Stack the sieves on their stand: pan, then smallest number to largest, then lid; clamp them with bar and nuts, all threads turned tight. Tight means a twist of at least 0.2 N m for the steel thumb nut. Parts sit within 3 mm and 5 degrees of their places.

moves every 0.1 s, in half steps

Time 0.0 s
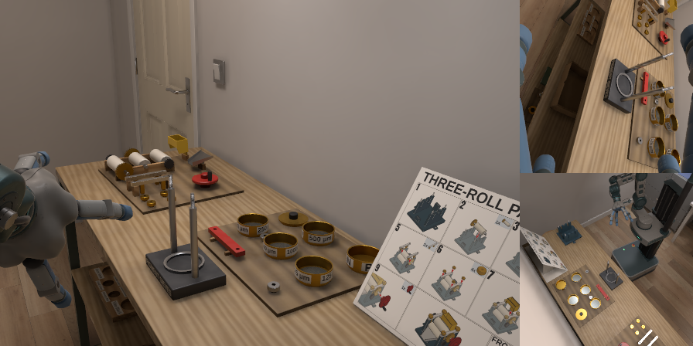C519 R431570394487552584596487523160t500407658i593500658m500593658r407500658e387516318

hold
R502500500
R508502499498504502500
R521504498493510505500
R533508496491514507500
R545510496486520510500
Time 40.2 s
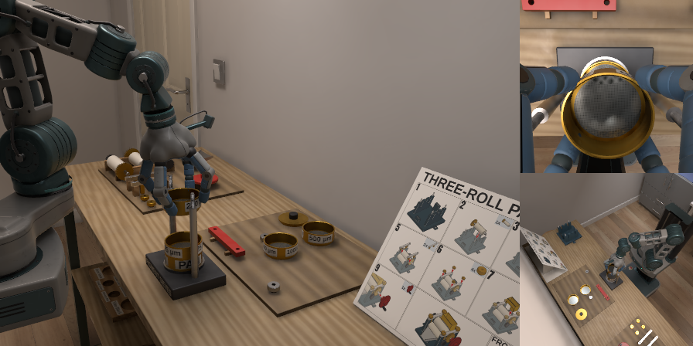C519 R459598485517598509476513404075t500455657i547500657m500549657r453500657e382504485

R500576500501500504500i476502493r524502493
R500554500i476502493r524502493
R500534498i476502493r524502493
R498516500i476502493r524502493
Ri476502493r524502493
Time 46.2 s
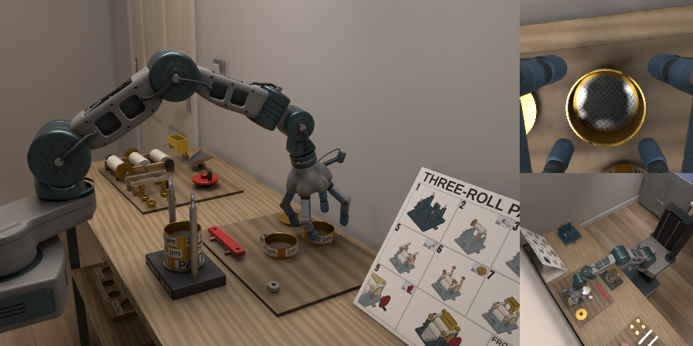C519 R536626523525596510466519408097t500442657i560500657m500558657r440500658e455534496

R502534500492500521500t500505500i495500500m500495500r505500500
R502524500t500505500i495500500m500495500r505500500
R500516500t500505500i495500500m500495500r505500500
R498508500500500500500t500505500i495500500m500495500r505500500
Rt500505500i495500500m500495500r505500500
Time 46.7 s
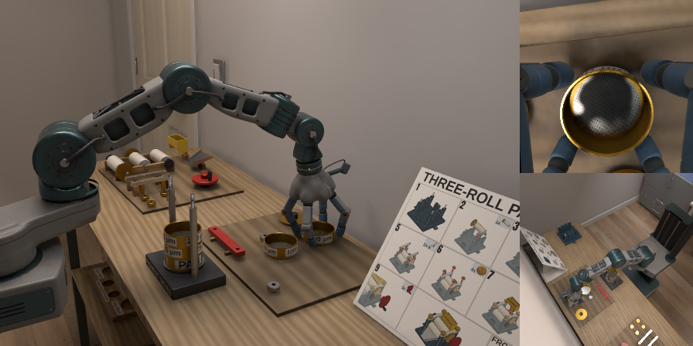C519 R536631523517598508465513407082t500450657i553500657m500551657r447500658e461541496

Rt500505500i495500500m500495500r505500500
R500498500t500505500i495500500m500495500r505500500
Rt500499500i495500500m500495500r505500500
Rt500499500i495500500m500501500r505500500
Rt500503499m500497499r504500499
Rt500510498i487500497m500487497r513500497
R500494500t500515497i478500494m500477495r522500494
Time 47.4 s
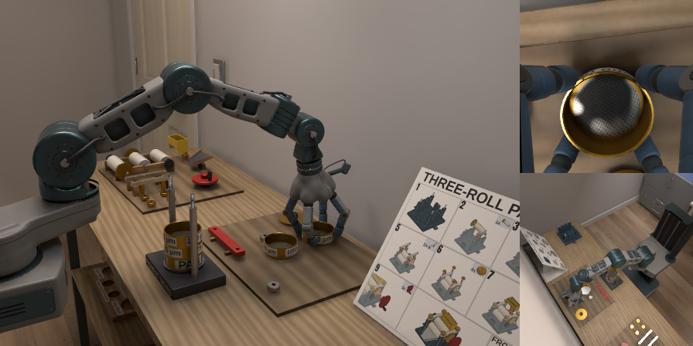C519 R536631523517598508465513407075t500454657i547500658m500548657r453500658e461541496

R500486500t500516496i475500492m500475493r525500492
R500472500i476500493r525500493
R500458500
R500450500
R500452500
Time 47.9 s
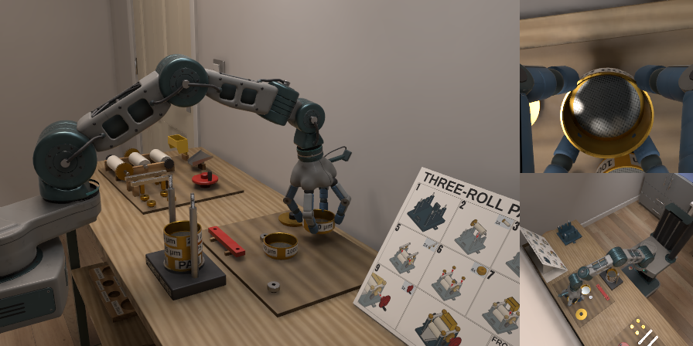C519 R536622523518598508465514407074t500454657i546500657m500548657r453500657e460537496

R500466500
R500484500
hold
hold
R483478491501500496500
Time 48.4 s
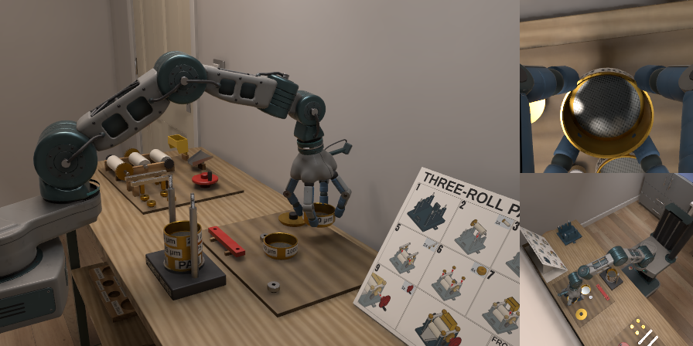C519 R536619523518598508465514407074t500454657i546500657m500548657r453500657e459535495

R465456482500498490500e439452500
R446434474501498484500
R436424473499498482500
R433420466499498480500
R431420466499498480500
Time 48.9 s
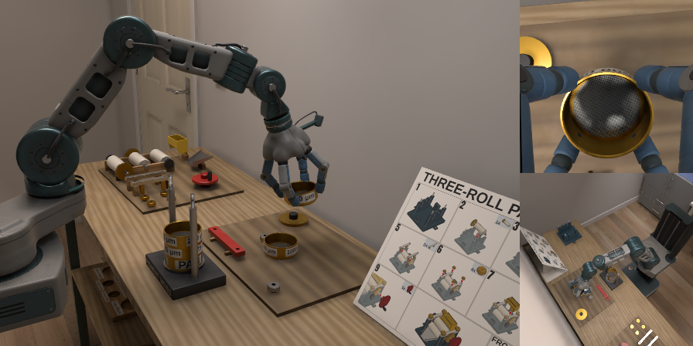C519 R523602517532594509469519407074t500454657i546500657m500548657r453500657e436518493

R431418468499498482500
R431420468499496482500
R429424465499496484500
R425428463498498487500
R419436462497498493500
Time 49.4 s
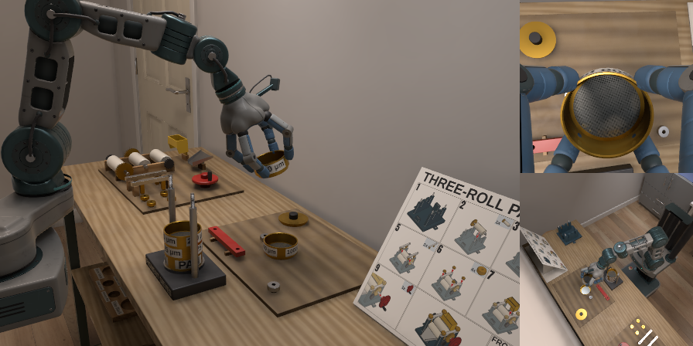C519 R502580506548587510476524406074t500454657i546500657m500548657r453500657e405506488

R416446459496498499500
R410458456495498505500
R407468453494498511500
R405480453495498517500
R405492451494498521500
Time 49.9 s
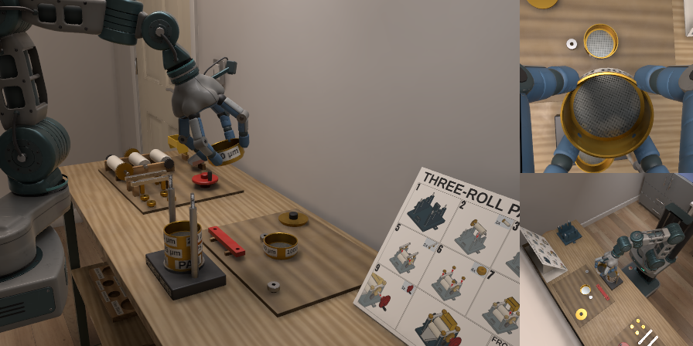C519 R478571494542590508476519405074t500454657i546500657m500548657r453500657e381504484

R409504452494496525500
R413518454493496527500
R431546464496498526500
R454574474498498522500
R478592486501498518500
